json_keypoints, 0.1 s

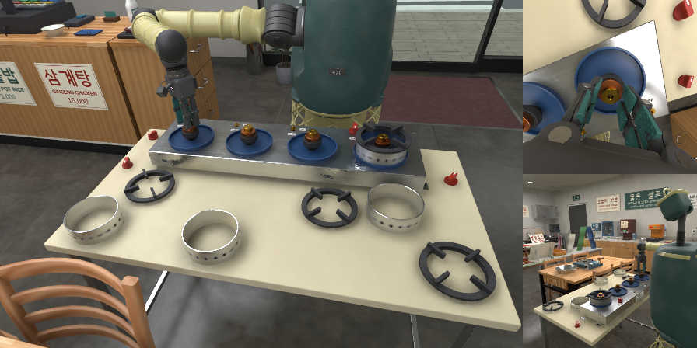R 505 -448 149, -1 0 -100, -60 -80 1, 37. Base. Camera 1365 29 665, -75 -22 -62, -23 97 -6
{"arm": {"points": [505.9, -447.4, 268.7, 521.8, -425.0, 148.4, 487.4, -470.6, 148.9]}, "base": [0.0, 0.0, 0.000]}

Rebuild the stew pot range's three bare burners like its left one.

{"arm": {"points": [505.8, -447.7, 268.2, 510.4, -420.5, 147.9, 499.0, -476.5, 148.4]}, "base": [0.1, 0.1, 0.000]}
